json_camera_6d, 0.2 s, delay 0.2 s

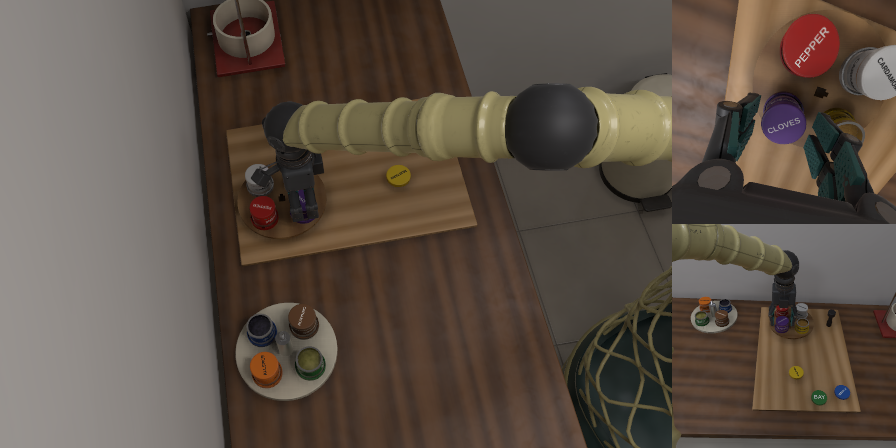R -67 -52 1493, 6 49 87, -17 -85 49, 64. Base. Camera 1341, -5 -50 -87
{"arm": {"position": [-0.067, -0.052, 1.493], "rotation": [-0.984, 0.177, -0.037, -0.172, -0.853, 0.492], "gripper": 0.064}, "base": [0.000, 0.000, 0.000]}

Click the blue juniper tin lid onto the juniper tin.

{"arm": {"position": [-0.057, -0.073, 1.479], "rotation": [-0.988, 0.155, -0.023, -0.147, -0.858, 0.492], "gripper": 0.064}, "base": [0.000, 0.000, 0.000]}
